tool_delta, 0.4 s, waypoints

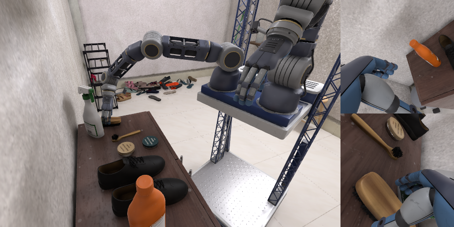R -329 546 832, -13 99 -1, 11 0 -99, 74, tips 13 -4 105, 18 83 106, 3 83 105, -10 83 102. L 188 172 378, 0 100 0, 75 0 66, 81, tips 13 10 103, 18 -89 104, 3 -89 105, -11 -90 102. Camera 592, 1 52 85, 100 -1 0

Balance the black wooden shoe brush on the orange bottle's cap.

R501501513500500500499t500500500i500500500m500500500r500500500 L500500500500500500500
